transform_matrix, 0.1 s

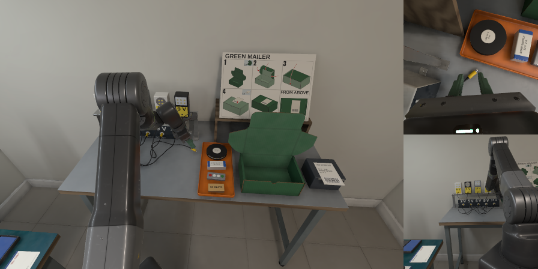R 428 -563 51, -20 -38 -90, -88 48 0, 34. Base. Head -47 39. Camera -110 -65 696, 53 -57 -63, -73 -68 0
matrix: -0.431 -0.879 -0.202 0.428 -0.795 0.476 -0.376 -0.563 0.427 -0.002 -0.904 0.051; gripper: 0.034
base: 0.000 0.000 0.000
head: -0.816 0.676

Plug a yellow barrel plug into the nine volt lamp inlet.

matrix: -0.475 -0.853 -0.216 0.428 -0.774 0.521 -0.359 -0.563 0.419 -0.003 -0.908 0.048; gripper: 0.044
